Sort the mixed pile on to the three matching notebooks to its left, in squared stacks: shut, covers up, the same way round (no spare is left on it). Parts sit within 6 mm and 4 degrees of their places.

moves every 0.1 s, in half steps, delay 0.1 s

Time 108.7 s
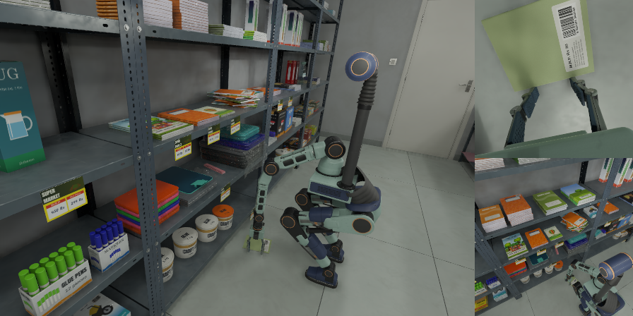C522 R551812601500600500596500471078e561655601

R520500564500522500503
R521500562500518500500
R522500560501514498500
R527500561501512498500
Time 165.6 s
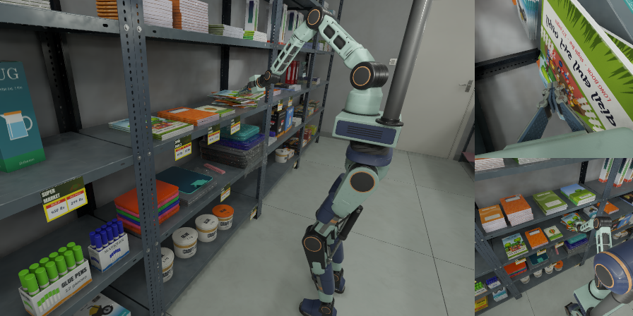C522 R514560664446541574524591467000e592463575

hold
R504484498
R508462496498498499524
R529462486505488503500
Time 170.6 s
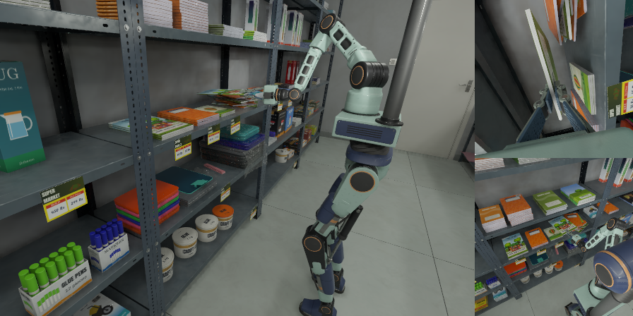C522 R511554604408507539507600497007e610467587

R448492408500498500500e438492473
R448494408500500500500e442502478
R450496406e440510479
R450500406502498501500e435520478
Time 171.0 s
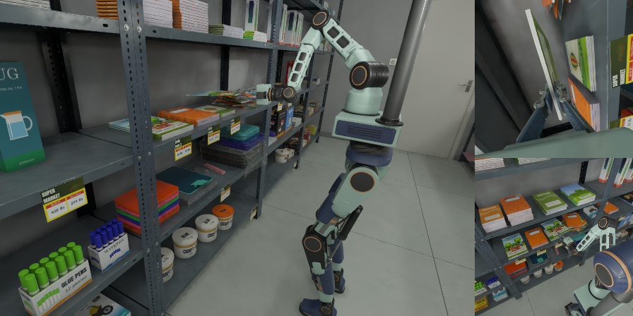C522 R500553584409510539509600496007e596467581

R448502405502500501500e432524476
R450502406e430528472
R450504406501500503500e430532468
R450506406e430540465
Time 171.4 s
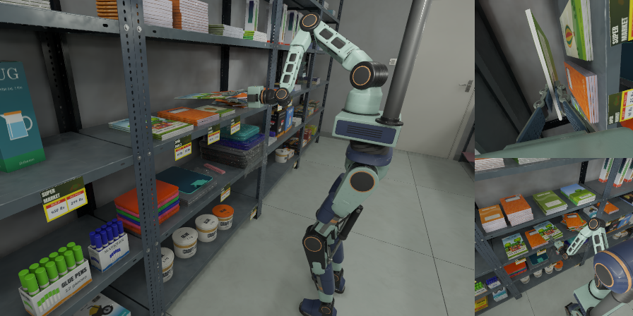C522 R489554563409510541509599496007e580472574

R450508406501500506500e428542460
R450510409e430546453
R450512409502500504500e434552451
R448512408504500505500
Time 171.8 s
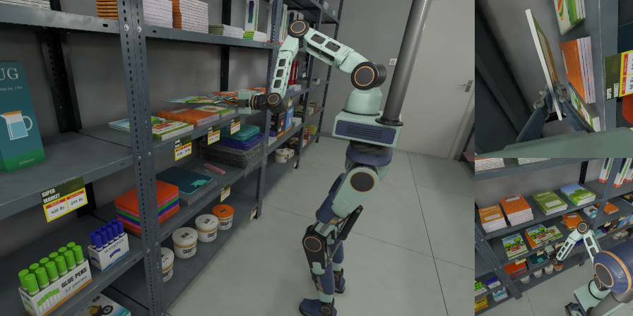C522 R478556543410508543508600496007e565482564

R450516409503500507500
R451518407503500507500
R453518408503500507500
R452518410503500507500
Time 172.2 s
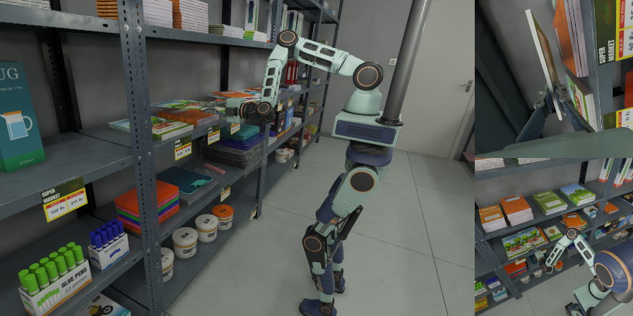C522 R467561522410504544504600498007e552494549

R452518410504500505500
R452520410502500504500
R452518410503500507500
R452520410503500507500
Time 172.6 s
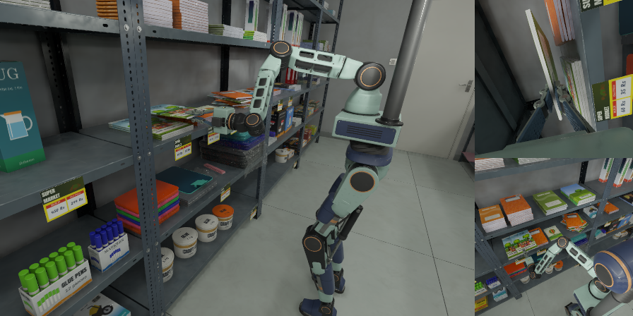C522 R456565502411501546500600499007e545506531

R454522414504500505500
R459526425
R475532455502498504500
R489538483500500500517
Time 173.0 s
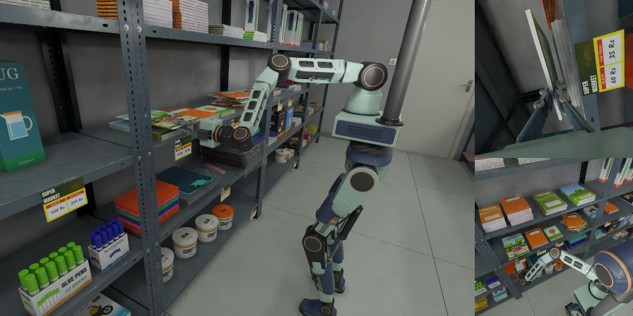C522 R448572487412498547498600501007e543517514

R498524499
R501506503
hold
R502502501
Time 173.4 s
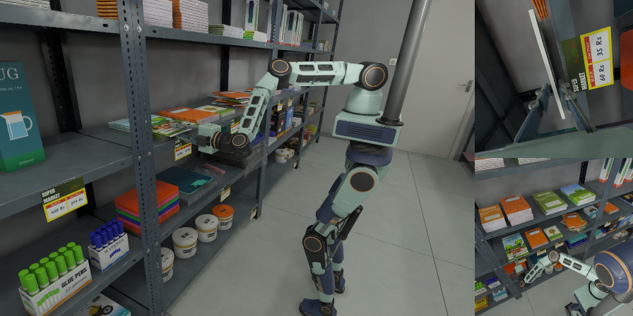C522 R448575486412499547499600501024e543519513

R521502490
R543502476
R552500469498500499500
R550498476498500496500e496494502
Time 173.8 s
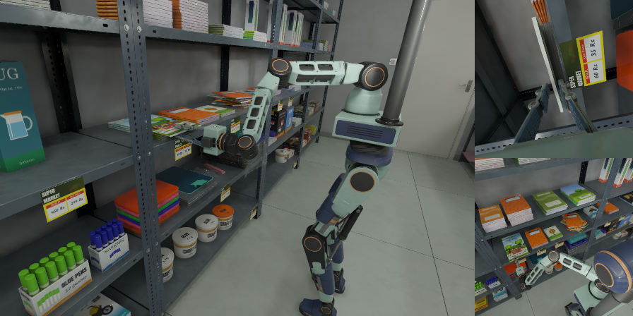C522 R456575482412499547499600500024e543518512

R535488502493500486500
R518478531486502474500
R511470548482502469500
R512474544484500470500
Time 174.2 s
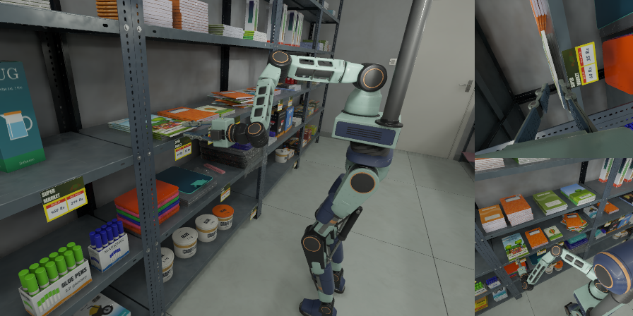C522 R461571487413518547516598491024e544508524

R506484523491500482500
hold
hold
R500500500500500500500
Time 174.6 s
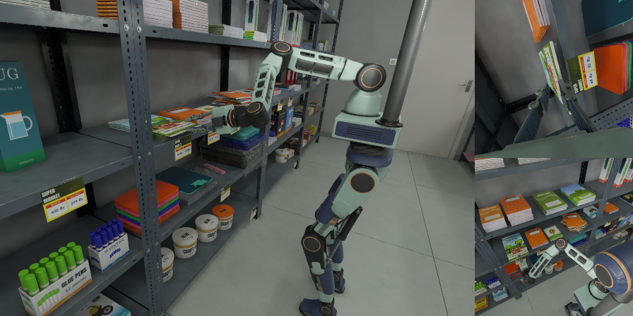C522 R462569490415527546524596487024e545503529

hold
R498500499
R489502483500498500500
R480504472500496500500
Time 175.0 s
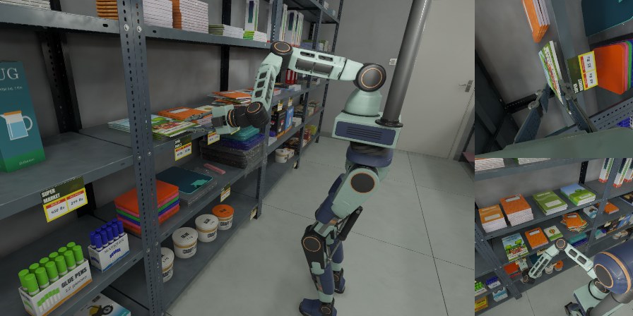C522 R461569489415527545524596487024e545504529

R474502485
R469500506
R469498518500500500500
R468498519500502500500
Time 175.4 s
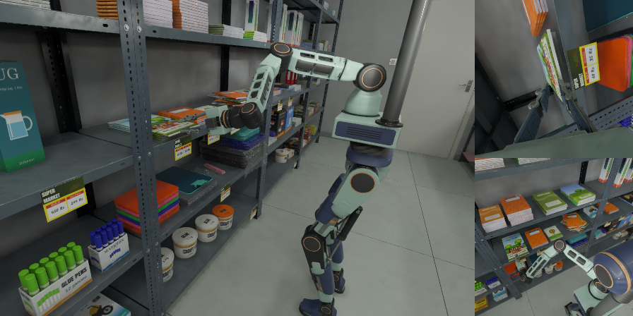C522 R455570488415527545524596487024e544505527

R469500518
R471500514
R483500511500500500500
R495500504
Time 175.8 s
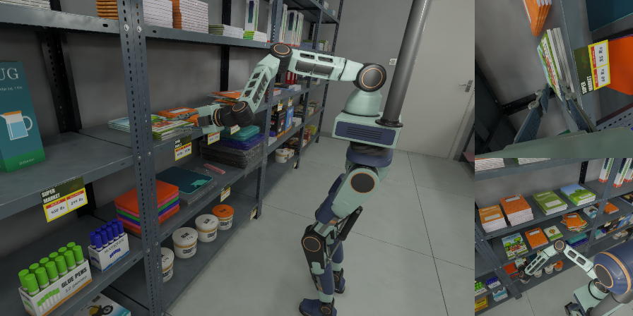C522 R449570491415528545524596487024e544505527

hold
hold
R532486509501502503500
R563474525503502507476
R564478555506502509500e515474553
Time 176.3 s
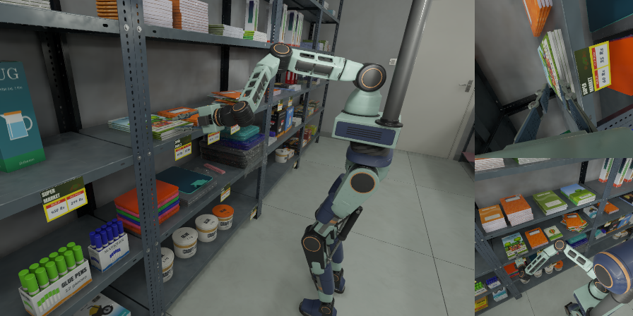C522 R454568493415526546523597487024e545502531

R554488584508504510500e518480563
R548494597507504512500e522482565
R549492595507504512500e524482564
R549494595507504512500
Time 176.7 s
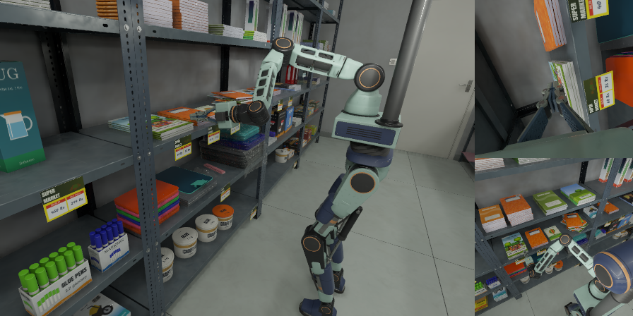C522 R466565511414517548515598491000e550498545

R550494598507504512500
R549492600508504510500
R550492598508506510500
R548492597508506510500
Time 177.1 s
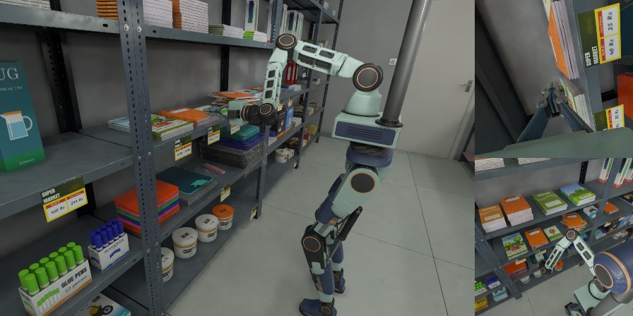C522 R477563532414508550507600496000e557493557

R548492597506504509500
R548488597504504508500
R549488593503504507500
R549488595504504505500e550480550
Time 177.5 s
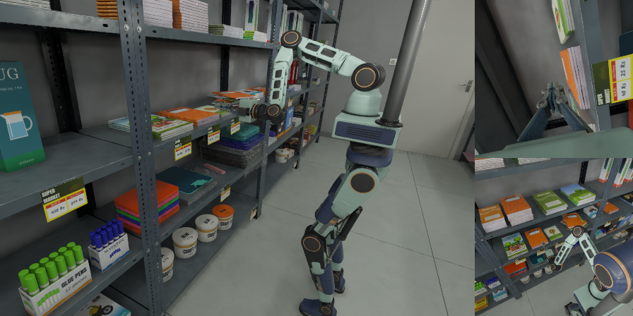C522 R489560555415500552500600500000e566488568

R550488598504504505500
R549486595
R547486592502504501500
R548484594
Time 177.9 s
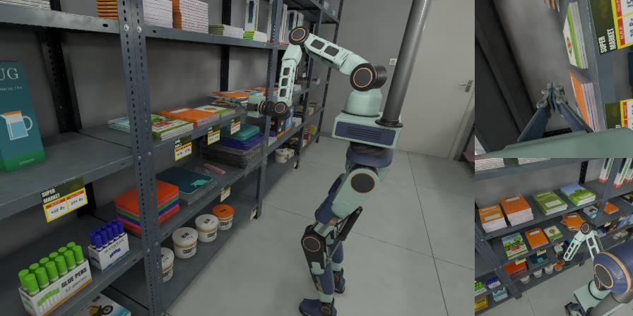C522 R498557574416497554498600501000e579482578

R548482594500502500500
R548482594499504497500
R549480595498504496500
R549480593496504495500
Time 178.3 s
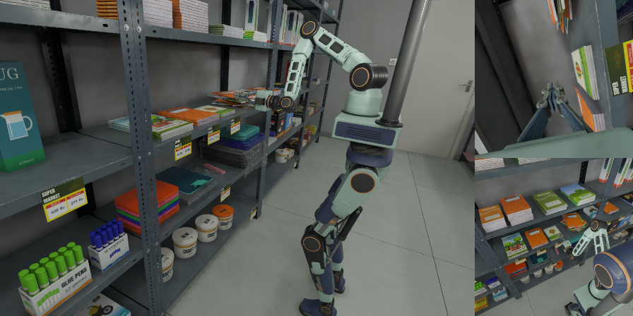C522 R509554595417498556499600501000e593472582

R549478595496504495500
R549478595497502493500
R547478592496502492500
R549478593496504492500
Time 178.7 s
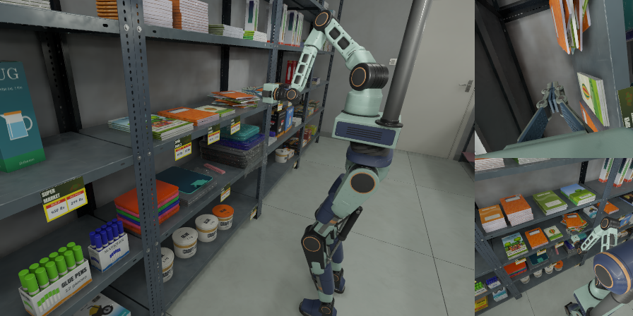C522 R519549616418503557503600498000e608462582

R549478593496504492500
R549478595494504494500
R549478593494502494500
R549478593496502492500
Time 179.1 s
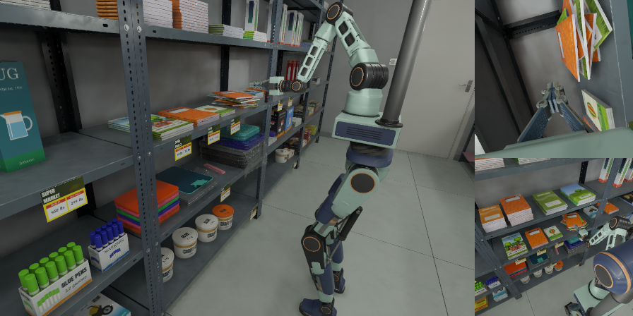C522 R531543639420510559508599494000e619456579

R546480586496504492500
R528486555
hold
R500500500
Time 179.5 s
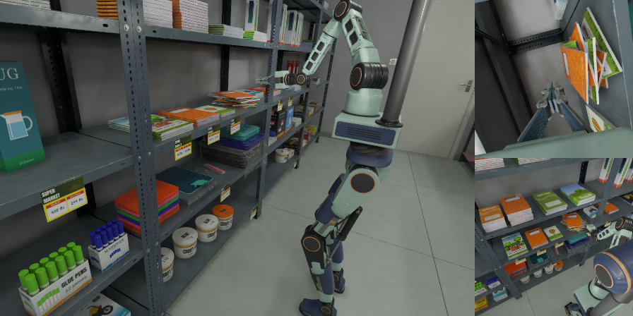C522 R538540652421514559511599492000e624454578

hold
R493502503500502500500
R465516520494512494500
R433530539491524489500
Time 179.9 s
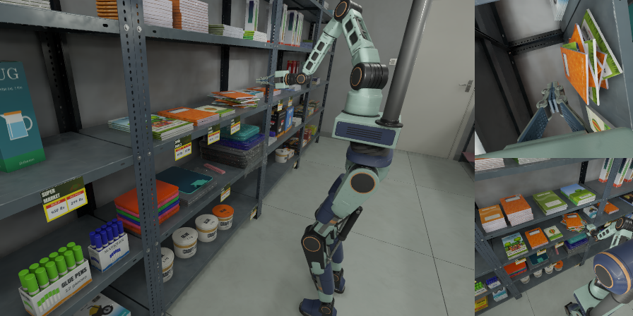C522 R537541652422515561512599491000e621455579

R417538545487530487500
R418540547484532487500
R422538544484532487500
R422538544484532487500
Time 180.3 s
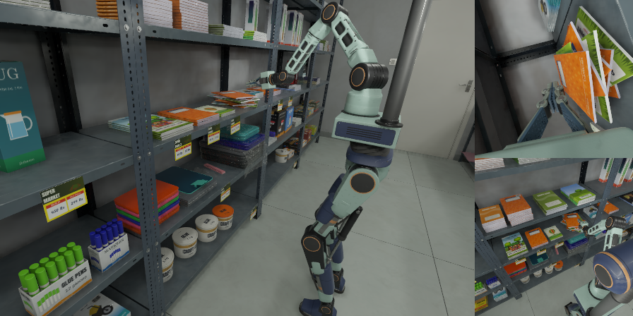C522 R519549663439528574518596478000e602460578

R423538543483530489500
R426540539482528491500
R445544526489520495500
R467546509495510497500
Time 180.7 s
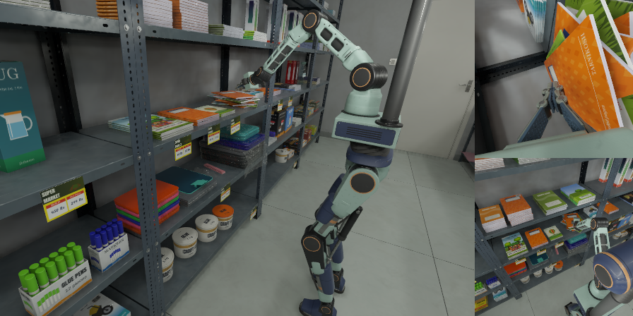C522 R504558672457541581519591464000e581471572

R506530492498504499500
R527510474
R537512467
R538512465
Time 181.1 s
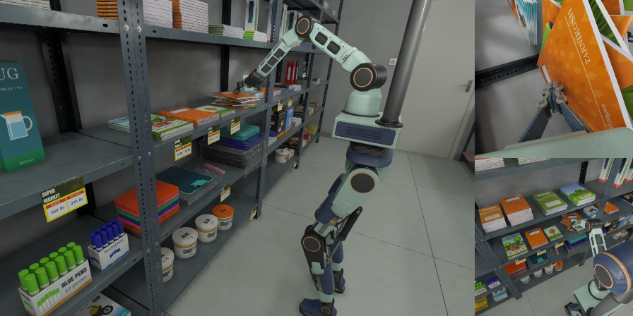C522 R505562669460541582518591463000e582470572

R538512465
R535512466
R523512477
hold
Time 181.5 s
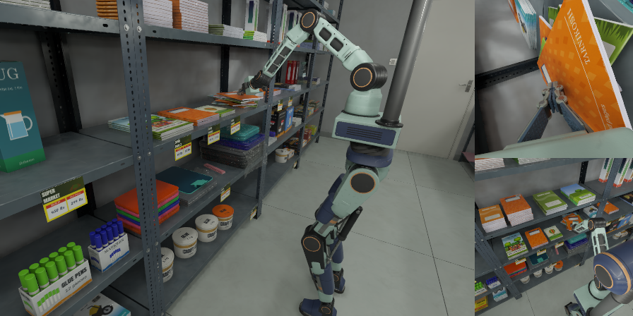C522 R512562663460541582518591463000e585465571

hold
hold
R503484499
R509462497498498499524
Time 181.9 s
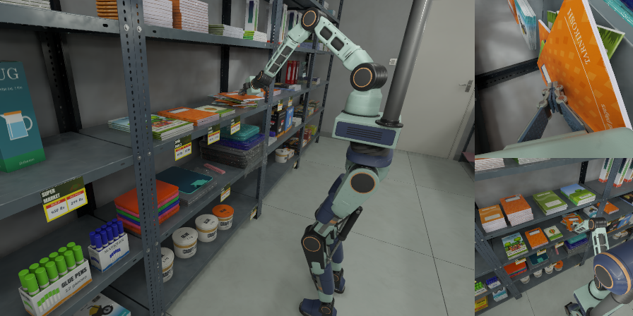C522 R512561662460542581518591462000e586464570

R542462487508490503500
R579484476517480507500
R591498472519474511500
R592500467517470514500
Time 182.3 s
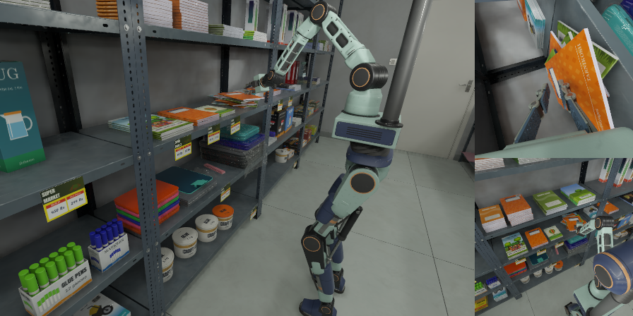C522 R527556658448532579518595474024e599458574

R590500466519470515500e572504540
R588502465519472515500
R583510466518474517500
R575520473517476518500
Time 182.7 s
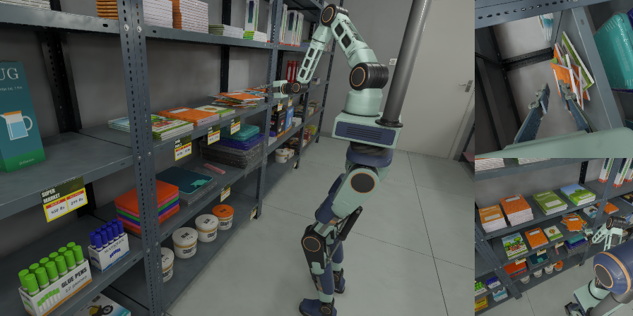C522 R546556650430516570512599489024e614461583

R546544485516484520500
R511560498514492519500
R483544515509498511500
R471516526
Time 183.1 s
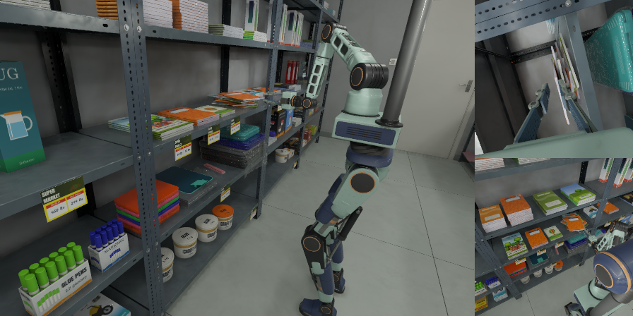C522 R550566650424501565500600499024e617478595

R463500531502500501500
R466500530500500500476
R478502519
hold
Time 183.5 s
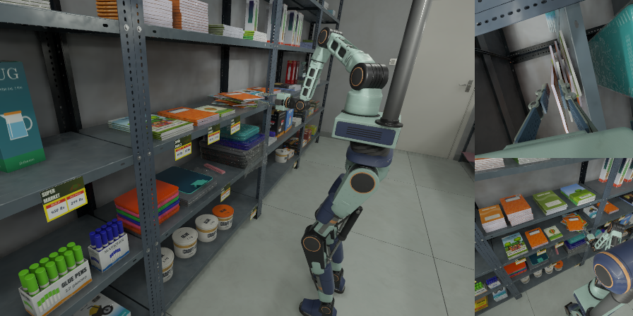C522 R543566655424500565500600500017e614481595

hold
R500494500
R500476500502500501500
R500460500503500502500
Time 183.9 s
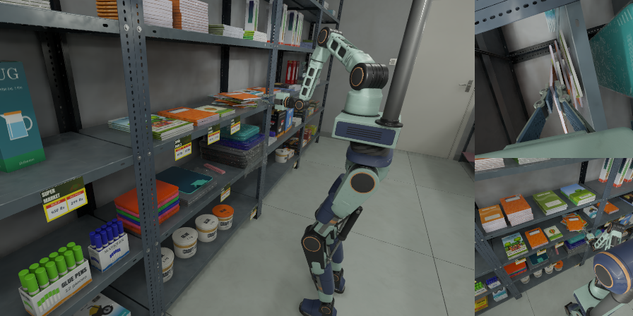C522 R543564655424500565500600500006e614479594

R500468500
R501488498502500504500
hold
R500498500501500503500
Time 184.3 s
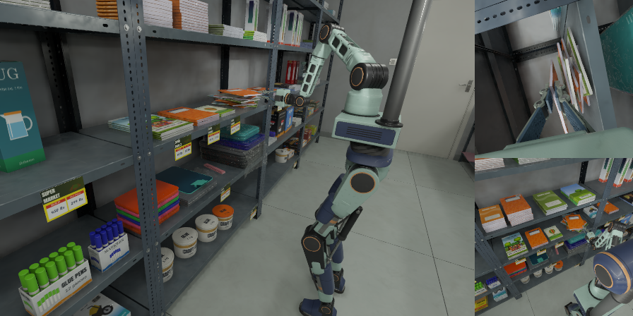C522 R543561655424499565499600501006e615476593

hold
R497498493
R476500460501496503500
R453498423501492503500
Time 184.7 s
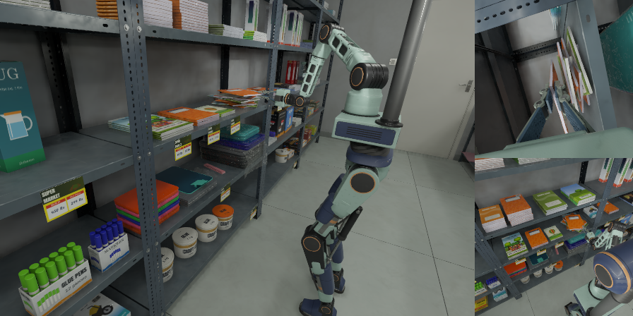C522 R541560652423499564499600501006e614476593

R442498403501490503500
R443498405501490503500
R444498407501490503500e460500488
R442500406501488503500e456504487
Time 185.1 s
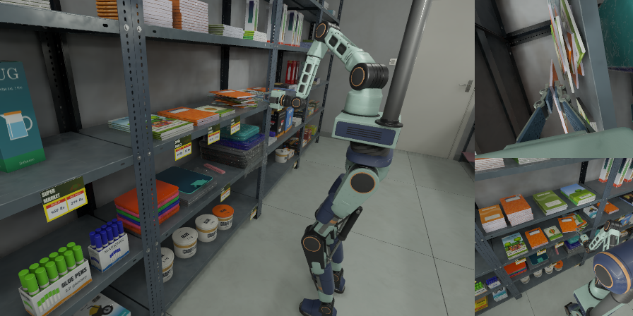C522 R529560631419499559499600501007e606475590

R443500405501488503500
R445500406501490503500
R443500405501490503500
R442502403501488503500
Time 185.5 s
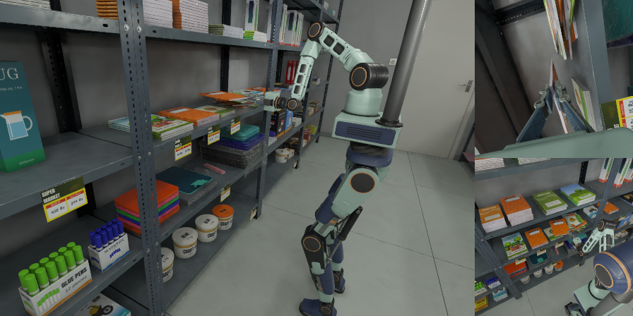C522 R516560610415498553499600501007e596476587

R445506406501488503500
R445510406501488503500
R445516406501490503500
R444518407499490502500
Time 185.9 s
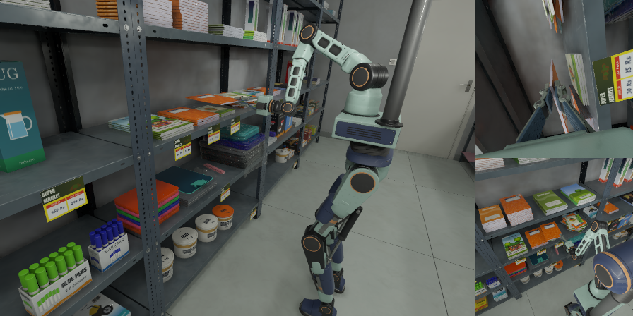C522 R504563589411498546498600501007e585482583

R444516407499488502500
R447516407501488503500e441528466
R448520408501490503500e443532467
R452524420499492502500
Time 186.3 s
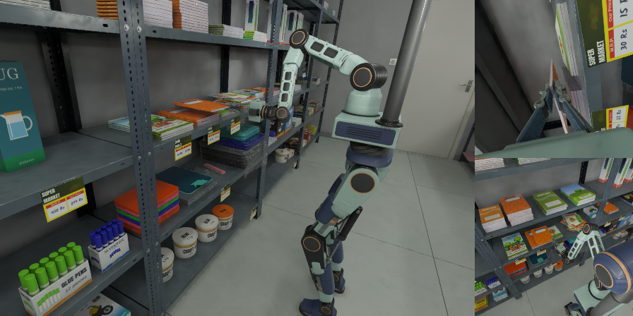C522 R492567569408498540498600501007e573489576

R472532452
R491538482500498500517
R499526497
hold
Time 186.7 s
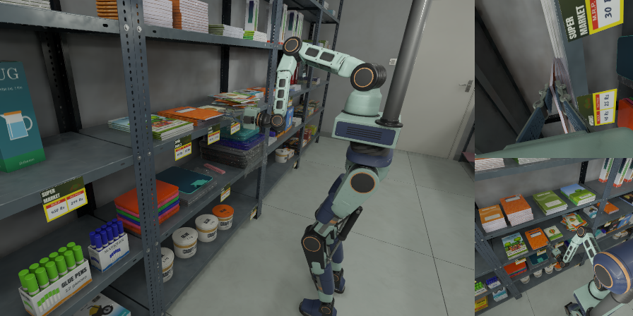C522 R488574562408498538498600501018e568497574

hold
R507500500
R543502486499500497500
R572500468499500494500
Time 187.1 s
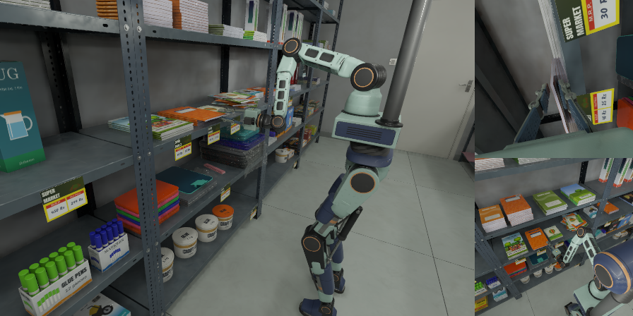C522 R492574561407499538499600500024e568497574

R538492458495504489500
R488486453491510482500
R466484451490512479500
R463480451490512479500
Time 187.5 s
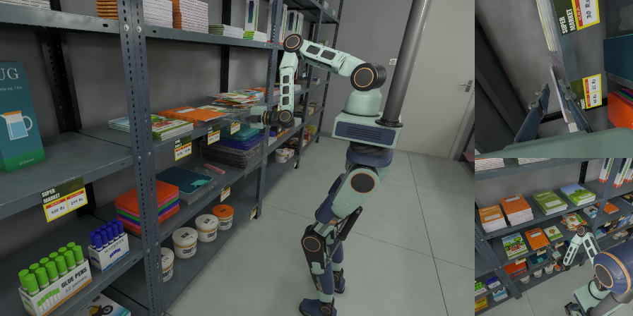C522 R494572551410512543511599495024e567491571

R463480454488512478500
R467482456487510479500
R481488471492506487500
hold
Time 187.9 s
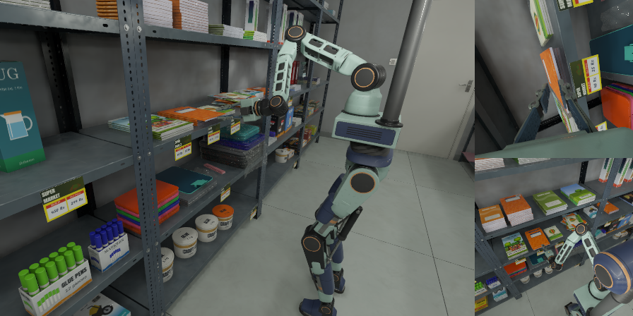C522 R487568542417528549524596486024e566484566

R498500499
hold
R499500502
R499502512
